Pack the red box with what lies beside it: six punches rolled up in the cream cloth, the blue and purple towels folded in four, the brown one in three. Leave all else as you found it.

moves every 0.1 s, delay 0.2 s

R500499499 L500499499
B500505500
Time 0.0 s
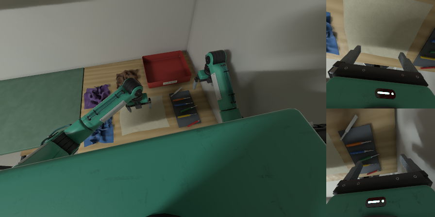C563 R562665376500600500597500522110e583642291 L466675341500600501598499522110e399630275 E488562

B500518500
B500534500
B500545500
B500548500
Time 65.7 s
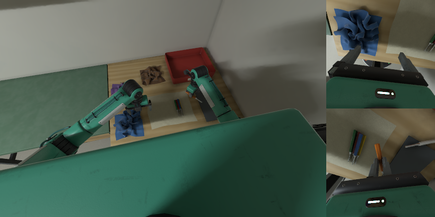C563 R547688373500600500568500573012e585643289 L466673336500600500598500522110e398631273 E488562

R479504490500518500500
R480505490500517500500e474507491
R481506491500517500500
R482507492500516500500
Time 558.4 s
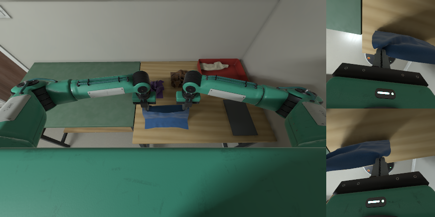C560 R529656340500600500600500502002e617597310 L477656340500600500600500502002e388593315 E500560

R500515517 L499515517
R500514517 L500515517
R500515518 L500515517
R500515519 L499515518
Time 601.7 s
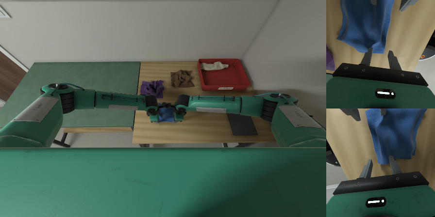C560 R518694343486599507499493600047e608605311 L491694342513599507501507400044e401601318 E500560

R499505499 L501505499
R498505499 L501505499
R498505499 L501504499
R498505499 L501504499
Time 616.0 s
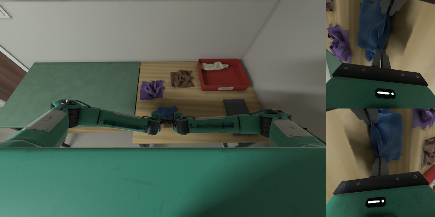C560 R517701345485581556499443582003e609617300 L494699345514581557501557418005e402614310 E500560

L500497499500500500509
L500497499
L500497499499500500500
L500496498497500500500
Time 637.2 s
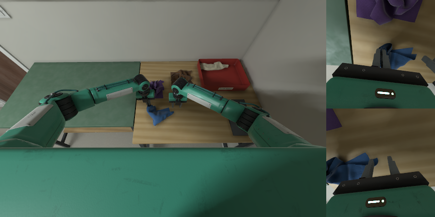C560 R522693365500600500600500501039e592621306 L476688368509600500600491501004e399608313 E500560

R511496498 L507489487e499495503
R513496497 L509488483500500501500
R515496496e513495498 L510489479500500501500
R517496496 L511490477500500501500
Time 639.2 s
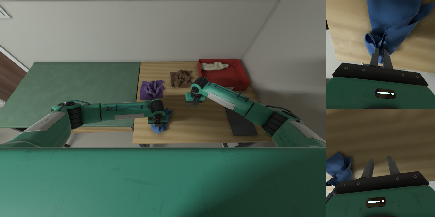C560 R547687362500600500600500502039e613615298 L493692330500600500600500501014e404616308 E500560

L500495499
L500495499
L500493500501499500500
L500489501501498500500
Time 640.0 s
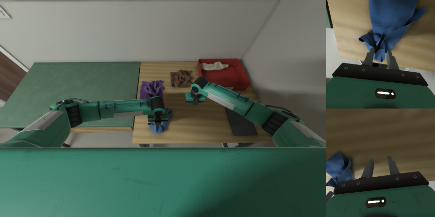C560 R547687362500600500600500502039e613615298 L493686331500600500600500504036e404615309 E500560

L506489518500496500500
L506493520500496500500e511494510
L507496521500496500500e512494509
L507498523500496500500
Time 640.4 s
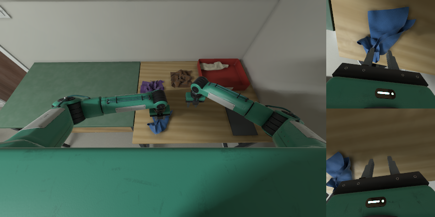C560 R547687362500600500600500502039e613615298 L496681338500600500600500509036e406613312 E500560

L507501523500495500500
L507504522500495500500
L507507521501496500500
L506508520501496500500
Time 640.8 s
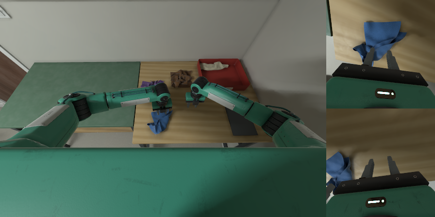C560 R547687362500600500600500502039e613615298 L498681346500600500599500515036e411612315 E500560

L505509518501496499500
L505510516500496499500
L504511514500496500500
L504511511501497500500
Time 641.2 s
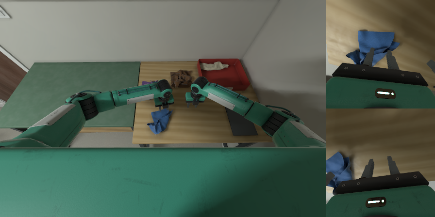C560 R547687361500600500600500502039e613615298 L502685356500600500597500522036e418612316 E500560

L503510508501498500500
L502508505500498500500
L500504502
L499501500
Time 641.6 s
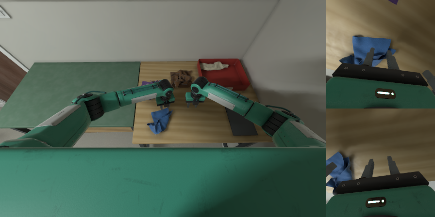C560 R547687361500600500600500502039e613615298 L503690361500600500596500526036e423614316 E500560

hold
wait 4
L498499499
hold
hold
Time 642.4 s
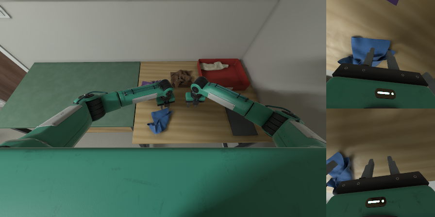C560 R547687361500600500600500502039e613615298 L503691362500600500596500527036e424614316 E500560

hold
L500503500500499500500
L500507501500498500500e505500501
L499511502501497500500
L499514502501497500500
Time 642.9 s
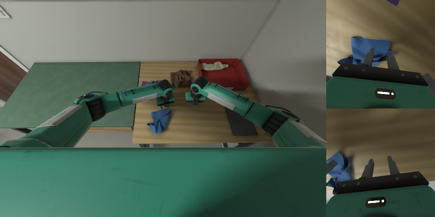C560 R547687361500600500600500502039e613615298 L503692362500600500596500528036e424614316 E500560

L499516501500497500500
L500514502500497499500
L499512502500497500500
L499510501500497500500
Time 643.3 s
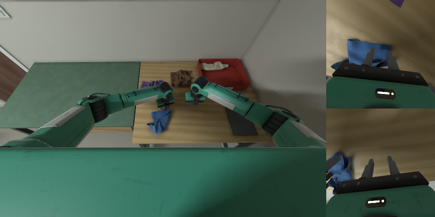C560 R547687361500600500600500501039e613615298 L503698363500600500595500532036e427616316 E500560

L500505500
hold
hold
hold
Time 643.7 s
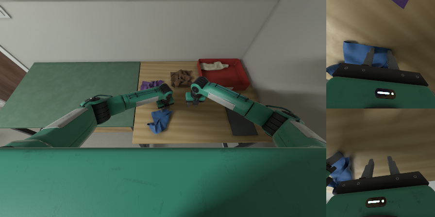C560 R547687361500600500600500502039e613615298 L503702364500600500594500535036e429617314 E500560

hold
hold
L499500499
L499501499
L499502499
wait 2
L499501499500500500494
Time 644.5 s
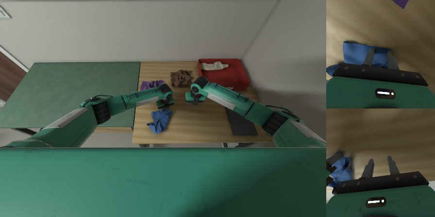C560 R547687362500600500600500502039e613615298 L503703364500600500594500535036e429618314 E500560

hold
hold
hold
L499501499501500500494
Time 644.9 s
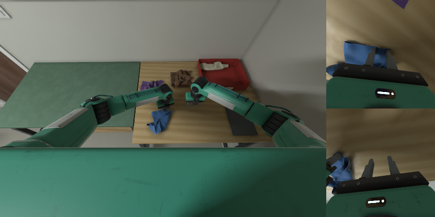C560 R547687362500600500600500502039e613615298 L503703364500600500594500535030e430618315 E500560

hold
hold
hold
L499501499500500499494
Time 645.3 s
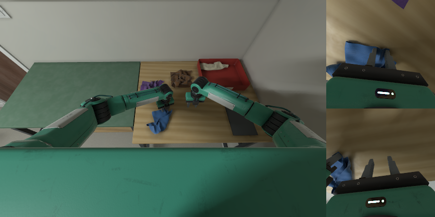C560 R547687362500600500600500502039e613615298 L503703364500600500594500535024e430618315 E500560

hold
hold
hold
L499501499500500500494
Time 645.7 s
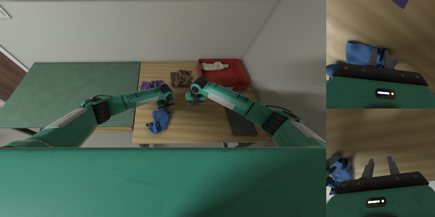C560 R547687362500600500600500502039e613615298 L503703364500600500594500535018e429618314 E500560

hold
hold
hold
L500501499500500500496
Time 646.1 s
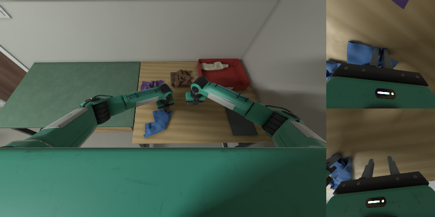C560 R547687362500600500600500502039e613615298 L503703364500600500594500535012e429618315 E500560

hold
L499501499500500500497
L499501499
hold
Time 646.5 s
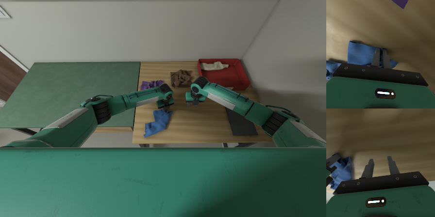C560 R547687362500600500600500502039e613615298 L503703364500600500594500535003e430618315 E500560

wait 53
L499500499
hold
hold
L499499499
L499498499
L499498499
L499497499
hold
hold
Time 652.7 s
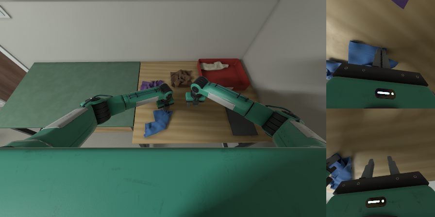C560 R547687361500600500600500502039e613615298 L503702364500600500594500535003e429617314 E500560

hold
L499494500
L498488500501502499500
L497484500501503499500
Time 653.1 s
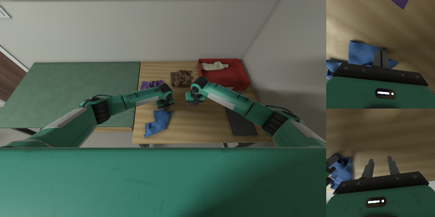C560 R547687361500600500600500502039e613615298 L503702364500600500594500535003e429617314 E500560

L495483500500503499500
L493481501500503499500
L491479501500503498500
L487478501500504498500
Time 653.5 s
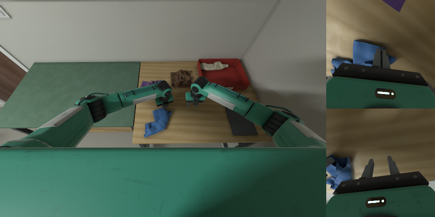C560 R547687361500600500600500502039e613615298 L502695365501600501595499532003e425616315 E500560

L483479501500504499500
R495498498 L480482500500504499500
R491497498 L478484500500505498500e476490501
R487497498 L475488499500505498500e476490500
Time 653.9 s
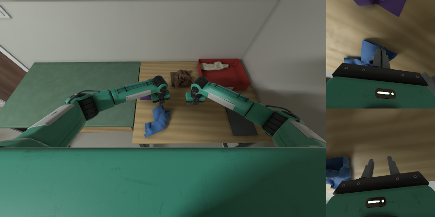C560 R547687361500600500600500501039e613615298 L496686365503600501596497526003e417613316 E500560

R485497498 L473491499500505499500
R483498497 L473496498500504499500
R481499496 L474499498500504498500
R480500497 L476502498500504498500
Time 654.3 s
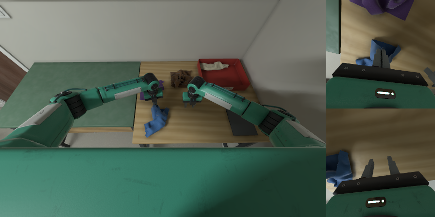C560 R542686361500600500600500501039e611616299 L486682365505600501598495519003e407609315 E500560

R479501497 L477504498500504499500
R479501497 L480505498500504499500
R479502497 L483506498501503499500
R481503498 L485505498501502499500
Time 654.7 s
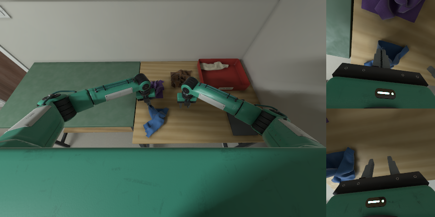C560 R533686360500600500600500502039e606618301 L476683365508600500599492514003e398608312 E500560

R481503497 L489505498500502499500
R483503497 L494503498
R485503498 L498500499
R488502499
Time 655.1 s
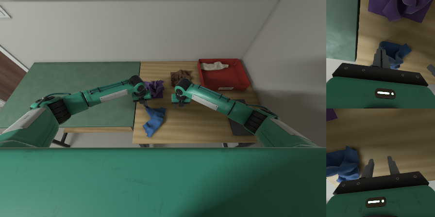C560 R525688359500600500600500502039e599620303 L470686364509600500599491510003e393608309 E500560

R490501498
R495500498
hold
hold
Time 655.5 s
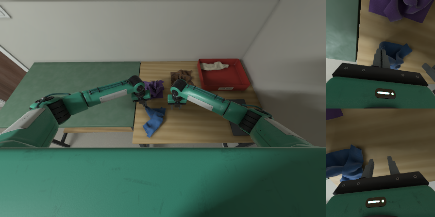C560 R520689359500600500600500501039e595622304 L470686364509600500599491510003e393608309 E500560

hold
hold
L501499499
hold
L501499499
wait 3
R496499500500501500500 L500499499500501499500
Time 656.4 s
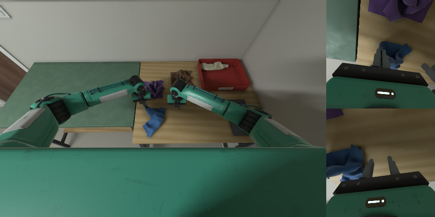C560 R520689359500600500600500502039e594622304 L470686364509600500599491510003e393608309 E500560

R492499501500502501500 L500499499501501498500
R489499502500503501500 L499500499501502496500
R488500502500503501500 L499500499501502495500
R486500502500504501500e487499506 L499499499500502494500
R485502503501504501500 L500499499500502494500
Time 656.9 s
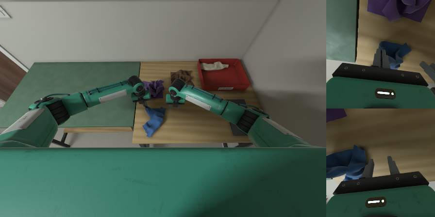C560 R517689359499600500600501499039e592623305 L470686364512599501599488508003e392609308 E500560

R484504503501504501500 L500499499501502494500
R484506502500504501500 L500499499501502494500
R486508503500505501500 L499499499501502494500
R487511502500505501500 L499499499501502493500
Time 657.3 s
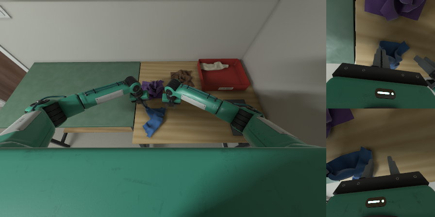C560 R510690361498600500600502493039e586623306 L470686364521598501598479506003e389609305 E500560

R490513502500504501500 L499499499500502494500e495499497
R493513501500504501500 L500499499500501495500
R496513501500504501500 L500499499501501496500
R497513500500503501500 L500499498501501497500
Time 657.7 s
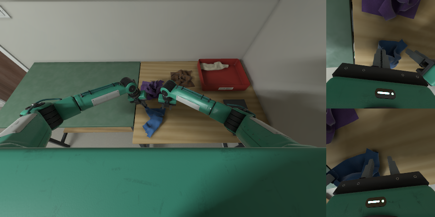C560 R505695362497600500599503486039e580625306 L470686364530595501595470502003e386609303 E500560

R499511499500503501500 L501499499500501498500
R500508499
R500504500501501501500 L501499499
hold
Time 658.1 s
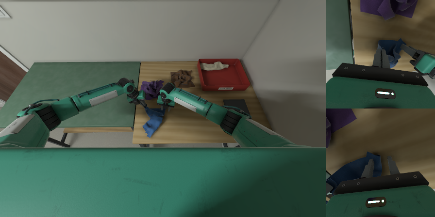C560 R503701363495600499598504481039e577627305 L469686364534594501594466501003e385610302 E500560

hold
hold
hold
R501499499
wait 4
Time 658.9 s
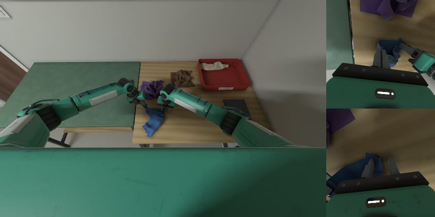C560 R503702363495600500598505481039e577627305 L469686364534594501594466501003e385610302 E500560

hold
R500500499
R500501499
R500501499
R501501499
R501501499
R501501499500500500492
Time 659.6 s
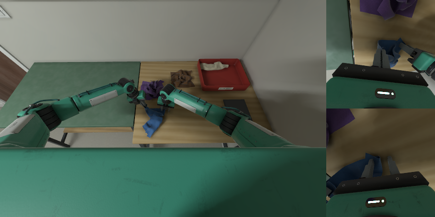C560 R503703363495600500598505481039e576627305 L469686364534594501594466501003e385610302 E500560

R500500499
hold
R500499499
R500500499500500500494
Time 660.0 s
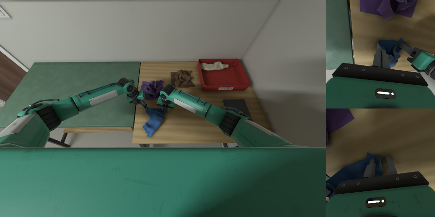C560 R503703363495600500598505481031e576628305 L469686364534594501594466501003e385610302 E500560

hold
R500500499500500500493
hold
R500499499500500500494
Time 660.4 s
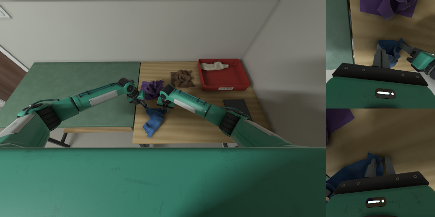C560 R503704363495600500598505481018e576628305 L469686364534594501594466501003e385610302 E500560

hold
R500500500500500500496
R499501500
R499500499500500500497
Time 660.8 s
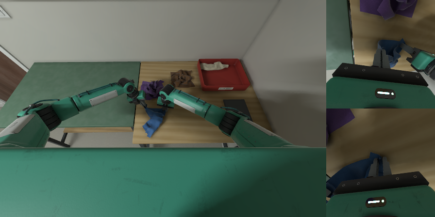C560 R503704363495600500598505481008e576628305 L469686364534594501594466501003e385610302 E500560

hold
R501501499
R500501499
hold
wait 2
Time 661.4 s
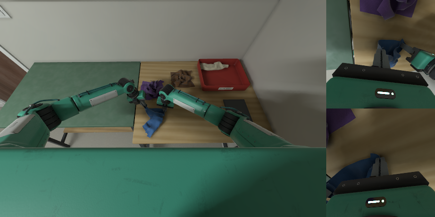C560 R502704363495600500598505481003e575628305 L469686364534594501594466501003e385610302 E500560

hold
R500500499
hold
hold
R501501499
hold
hold
hold
hold
hold
R501500499
hold
R501501499
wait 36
R502494499 L500494499
R503488499 L500489498500500501500
R505482499501499500500 L500485497500500502500
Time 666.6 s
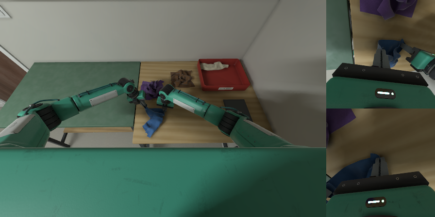C560 R502704363495600500598505481003e575628305 L469686364534594501594466501003e385610302 E500560

R506479498501498500500 L501483496500500502500
R507476498500498500500 L501481496500500502500
R508474498500498500500 L503479496500500503500
R508473498500498500500 L504478496500500503500
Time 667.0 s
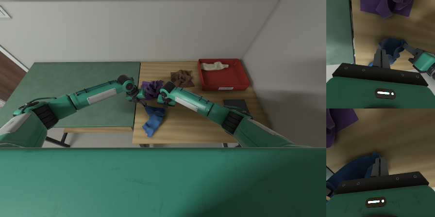C560 R504696363495600500598505482003e579627305 L469680363532595501595468501003e383607302 E500560

R510471497500498500500 L505476496500500503500
R510469497500498500500 L506475496500500503500
R512468497500498500500e515489507 L508473496500500503500
R512467497500497500500 L508473495500500504500e504488512
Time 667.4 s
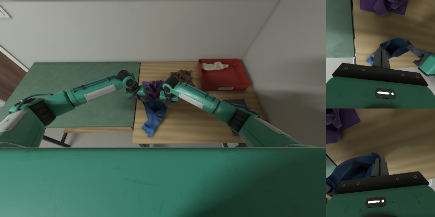C560 R508684362495600500599505485003e584624306 L471670362528596501596472501003e382604304 E500560

R513466497 L508473495500500504500e504487512
R513465497500498500500 L508472495500501504500
R513466496500497500500 L508471496499500503500
R513465496500497500500 L508471496500500503500
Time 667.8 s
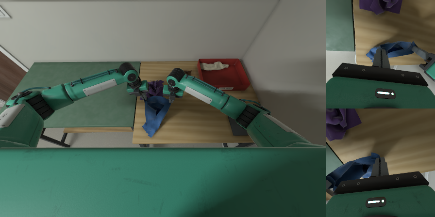C560 R513670361495600501599505488003e591619308 L474659360523597501597477501003e383599308 E500560

R513464496500497500500 L508472496500500504500
R512465496 L507472497500500504500
R511466497500498500500 L507472497500500504500
R511466497500497499500 L507472497500500504500
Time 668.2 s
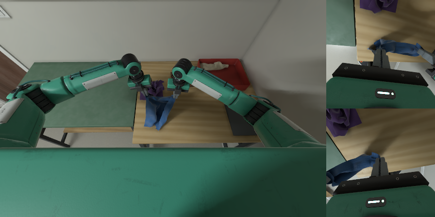C560 R518655360494600501600506493003e598615309 L477647359518598501598482501003e385595312 E500560

R510466497500497499500e512478511 L506473497499500503500
R508468497500498500500e514472513 L505474497499500503500
R508469497499498500500e514470512 L505475497500500503500
R507471497499498500500e512471511 L505476497500500503500
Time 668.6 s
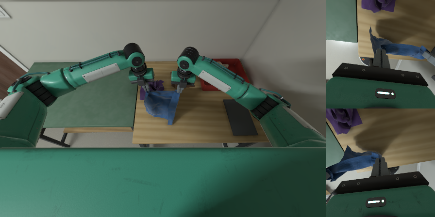C560 R522641359495600501600505496003e602608312 L479636358513599500599487501003e388590317 E500560

R506473497500498500500e512471510 L503478498500500503500
R504475498500498500500e508473510 L502480499500500503500
R503477499e505480507 L502482499500501502500
R502481499500499500500e502487505 L502485499500500502500
